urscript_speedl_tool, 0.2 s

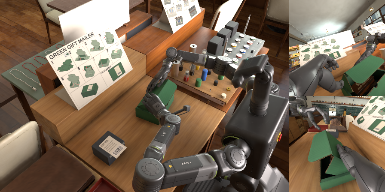R 123 997 1052, 22 83 -52, -86 -8 -50, 30, tips 56 104 74, 27 144 96, 5 153 102, -17 145 98, -40 123 85. L 52 890 850, -12 72 68, 55 62 -56, 42, tips 15 -18 124, 21 -76 126, 4 -75 125, -12 -76 122, -27 -78 109. Base. Camera 1858, 0 70 71, 100 0 0

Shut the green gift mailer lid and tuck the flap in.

speedl(in_tool([0.003, -0.001, 0.000, 0.00, 0.00, 0.00]), a=5) # right
rq_move(174) # right
set_thumb([0.000, 0.000, 0.000]) # right
set_index([0.000, 0.000, 0.000]) # right
set_middle([0.000, 0.000, 0.000]) # right
set_ring([0.000, 0.000, 0.000]) # right
set_little([0.000, 0.000, 0.000]) # right
speedl(in_tool([0.140, -0.011, 0.020, -0.14, -0.89, -0.63]), a=5) # left
rq_move(143) # left
set_thumb([0.000, 0.000, 0.000]) # left
set_index([0.000, 0.000, 0.000]) # left
set_middle([0.000, 0.000, 0.000]) # left
set_ring([0.000, 0.000, 0.000]) # left
set_little([0.000, 0.000, 0.000]) # left
set_base([0.000, 0.000, 0.00])
